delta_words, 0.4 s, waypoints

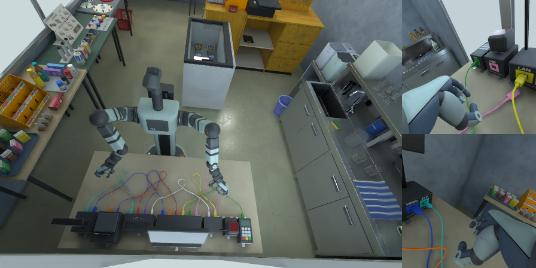R -489 1204 415, 0 91 -42, -100 1 0, 21, tips 14 16 90, 14 64 91, 5 36 63, -8 33 56. L 286 1250 346, -11 91 -39, -96 0 27, 9, tips 15 -24 90, 15 -55 91, 5 -36 62, -8 -34 55. Base. Camera 1336, 10 83 55, 99 -12 0

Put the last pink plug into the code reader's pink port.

R near 1 close 1t500500500i500500500m500500500r500500500 L left 11 down 70 near 34 tipaway 9 cw 1 tipright 3 close 1t500499500i501501500m500500501r500501500
